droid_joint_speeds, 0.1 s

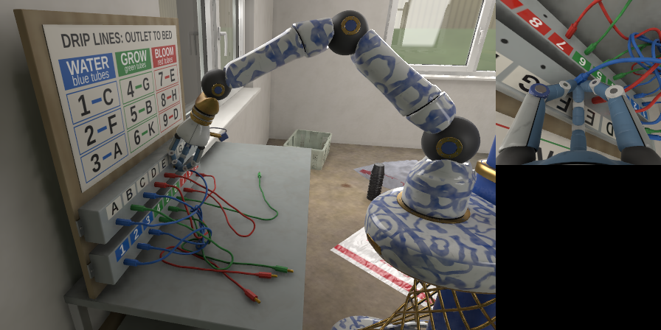R joints 42 44 32 80 -37 37 -76, 671 -246 176, 43 -18 -88, 23 97 -8, 0, tips 0 -11 145, 8 8 145, -1 1 141. Torso joints 513. Base. Camera 632 582 529, -17 -90 -40, -98 18 0

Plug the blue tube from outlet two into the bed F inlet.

[0.00, -0.01, 0.00, 0.01, 0.00, -0.01, 0.00, 1.00, 0.000, -0.011, 0.002, 0.007, 0.000, 0.011, 0.000, 0.000, 0.000, 0.000, 0.000, 0.000, 0.00]
